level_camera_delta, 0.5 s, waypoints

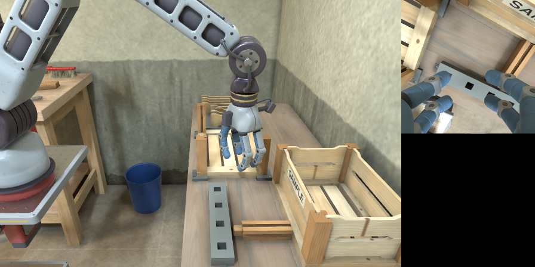R 94 374 593, 0 100 3, 47 2 -88, 44, tips 19 -30 146, 18 30 147, -18 30 146, -18 -30 146. Base. Camera 522, -1 46 89, 100 1 0

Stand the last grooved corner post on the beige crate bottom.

R523552401500554500501t500500500i500501500m500500500r500501500
